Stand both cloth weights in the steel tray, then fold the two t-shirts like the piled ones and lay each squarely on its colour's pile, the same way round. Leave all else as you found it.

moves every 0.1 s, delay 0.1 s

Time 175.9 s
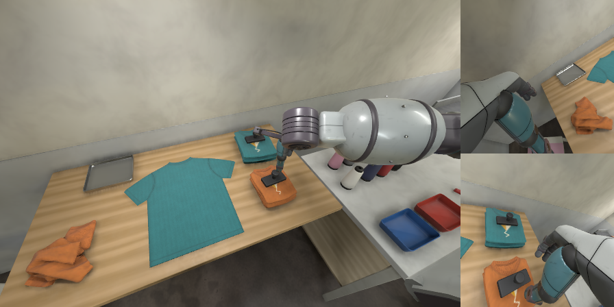C545 R546620360500600500542500591070t522513653i530603655m506603654e647556308 L339566263500600500535500406119t521513652i530370654m506370654e353592159 E480545

R494512503t500505500i500495500m500495500
R491519504m500495500
R490524505t500504500i500496500m500496500e490509510
R493527503t500502500i500498500m500499500e491508508
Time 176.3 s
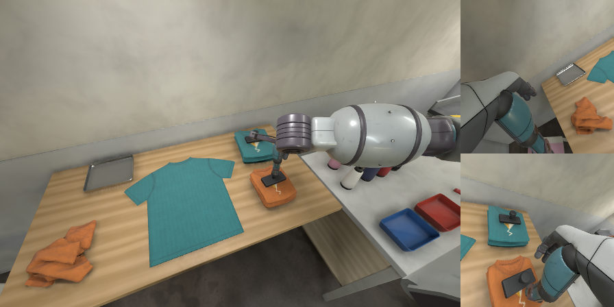C545 R543628362500600500542500591060t522517654i530598655m506598655e644560311 L339566263500600500535500406119t521513652i530370654m506370654e353592159 E480545

R497527501t500509499i500493499m500497499
R499528500t500501500i500499500m500499500
R501526500t500504500i500497500m500498500
R501521500t499497500i500503500m500501500
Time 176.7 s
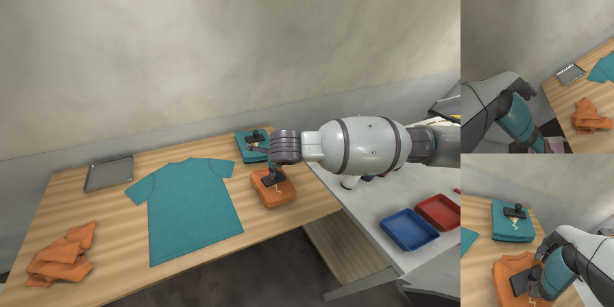C545 R542640363500600500542500591053t522522653i530594655m506596654e642564312 L339566263500600500535500406119t521513652i530370654m506370654e353592159 E480545

R500514499
R499506500i500502500m500501500
R500502500t500499500
hold
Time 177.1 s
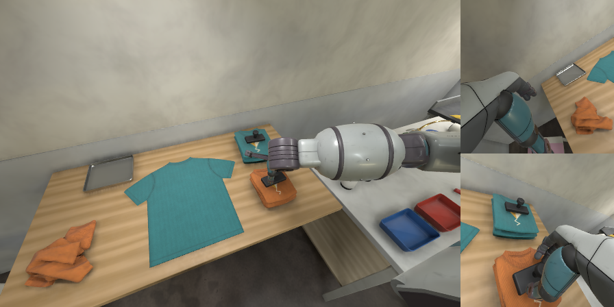C545 R542643362500600500542500591056t521520653i530596654m506597654e642565312 L339566263500600500535500406119t521513652i530370654m506370654e353592159 E480545

hold
Rt500502500i500499500m500499500
Rt500505500i500495500m500495500
Rt500505500
Rt500505500i500495500m500495500
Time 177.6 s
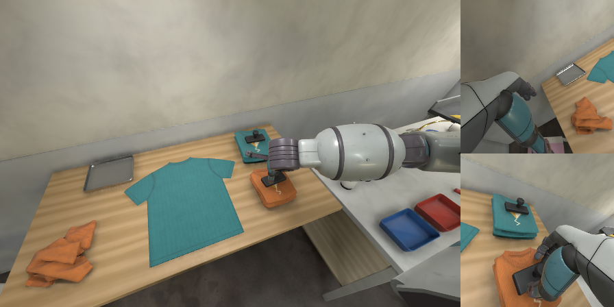C545 R542644362500600500542500591049t521523653i530592654m506593654e642565312 L339566263500600500535500406119t521513652i530370654m506370654e353592159 E480545

Rt500504500i500495500m500495500
Rt500504500
Rt500504500i500495500m500495500
Rt500504500i500495500m500496500
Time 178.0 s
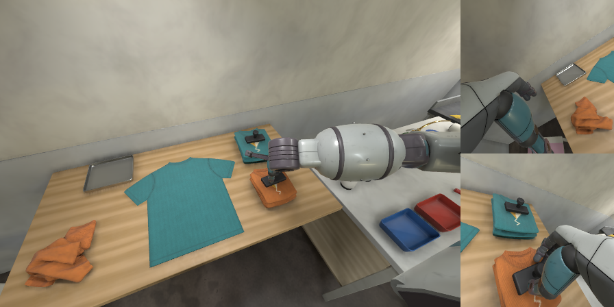C545 R542644362500600500542500591039t521528653i530587654m506588654e642565312 L339566263500600500535500406119t521513652i530370654m506370654e353592159 E480545

Rt500504500m500496500
Rt500504500i500495500m500496500
Rt500504500i500495500m500496500
Rt500504500i500495500m500496500
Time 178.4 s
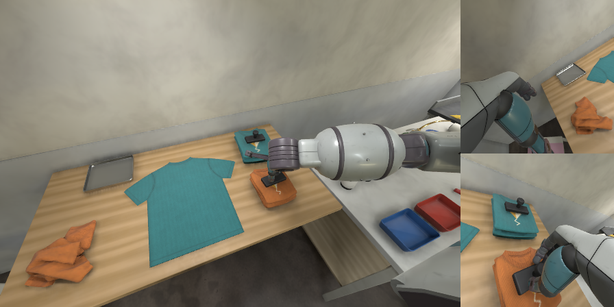C545 R542644362500600500542500591029t522532653i530581655m506582654e642565312 L339566263500600500535500406119t521513652i530370654m506370654e353592159 E480545

Rt500504500i500495500m500496500
Rt500504500i500495500m500496500
Rt500505500i500495500m499500500
Rt500505500i500495500m500501500
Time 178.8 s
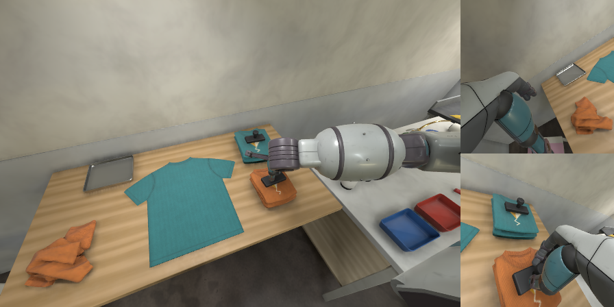C545 R542644362500600500542500591020t522537654i530575655m506579655e642565312 L339566263500600500535500406119t521513652i530370654m506370654e353592159 E480545

Rt500505499i500497499m500498499
Rt501513496i500492497m500494498
Rt501516495i499490496m500493498
Rt501518494i499489496m500493498
hold
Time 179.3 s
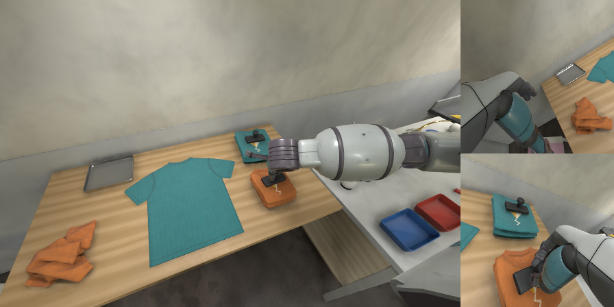C545 R542644362500600500542500591010t522543652i530570653m505578654e642565312 L339566263500600500535500406119t521513652i530370654m506370654e353592159 E480545

Ri500494498m501491497
Rm501490496
Rm501489496
Rt498508498i500496499
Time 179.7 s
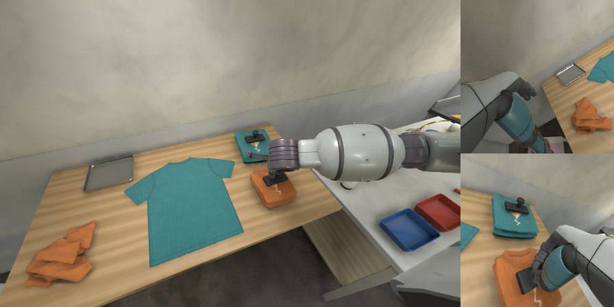C545 R542644362500600500542500591002t524548651i529565651m506577655e642565312 L339566263500600500535500406119t521513652i530370654m506370654e353592159 E480545

hold
Rt498509497i500496498
Rt498511496i500495498m501490496
hold
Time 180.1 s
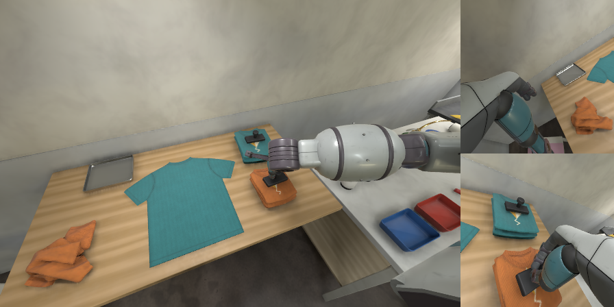C545 R542644362500600500542500591002t523548651i530564651m506576654e642565312 L339566263500600500535500406119t521513652i530370654m506370654e353592159 E480545

hold
Rt497504499i500499500m500492497
Rt497503499i500500501
R499497500
Rt498506499i500499500
